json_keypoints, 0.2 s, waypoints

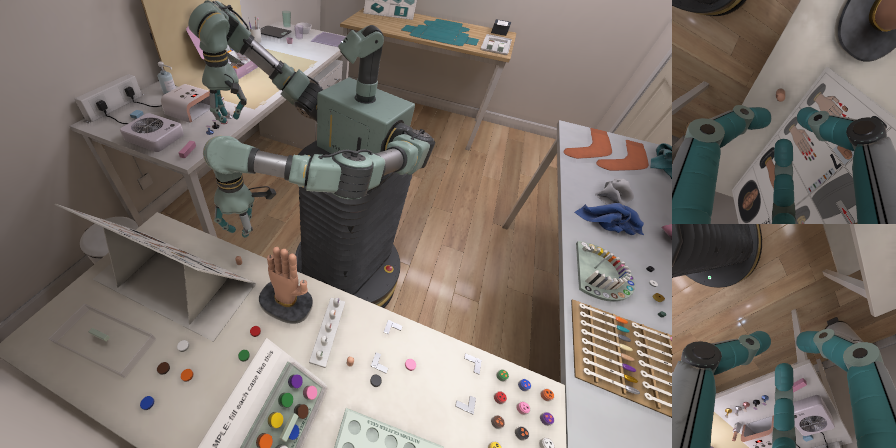R 374 -252 322, 0 1 -100, 74 -67 -1, 28, tips 0 -22 147, 19 11 147, -19 11 146. L 565 0 166, 0 0 -100, 21 98 0, 28, tips 0 22 147, 19 -11 147, -19 -11 147. Base. Camera 891 552 844, -55 -40 -73, -63 77 6
{"right": {"points": [374.7, -253.1, 441.8, 356.7, -236.3, 321.9, 392.1, -268.3, 321.6], "thumb": [0.0, -22.2, 146.9], "index": [18.7, 10.7, 146.7], "middle": [-18.8, 11.0, 146.3]}, "left": {"points": [564.6, -0.2, 285.9, 569.8, 23.2, 166.0, 559.8, -23.2, 165.9], "thumb": [0.0, 22.1, 146.8], "index": [18.7, -10.9, 146.6], "middle": [-18.6, -11.0, 146.5]}, "base": [0.0, 0.0, 0.000]}

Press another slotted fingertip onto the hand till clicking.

{"right": {"points": [374.7, -252.8, 441.7, 356.7, -236.0, 321.9, 392.3, -268.2, 321.6], "index": [19.0, 10.7, 146.8], "middle": [-19.1, 11.1, 146.5]}, "left": {"points": [532.7, 47.0, 317.8, 532.6, 71.4, 197.8, 532.8, 23.3, 197.7], "thumb": [0.0, 22.4, 147.0], "index": [18.7, -11.4, 146.7], "middle": [-18.8, -11.2, 146.6]}, "base": [0.1, 0.1, 0.000]}
